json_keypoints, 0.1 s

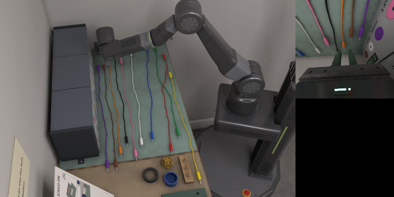R 725 -39 56, 20 -46 -87, 92 40 0, 21. Base. Camera 263 1071 1130, 15 -63 -77, -97 -22 -1
{"arm": {"points": [701.4, 16.3, 159.7, 706.7, -46.8, 55.8, 743.9, -30.6, 55.8]}, "base": [0.0, 0.0, 0.000]}

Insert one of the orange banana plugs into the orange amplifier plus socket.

{"arm": {"points": [701.5, 12.0, 146.5, 706.5, -51.2, 42.6, 743.8, -35.1, 42.6]}}
